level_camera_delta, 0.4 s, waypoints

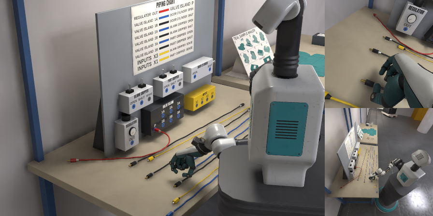R 62 929 1463, -23 93 -27, -76 0 65, 12, tips 18 28 106, 17 67 108, 6 43 74, -10 40 66, -21 39 59. Base. Camera 963, 0 40 92, 100 1 0

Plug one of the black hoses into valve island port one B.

R492540488500496500501t500500500i500500500m500500500r500500500l501500500 B500500500
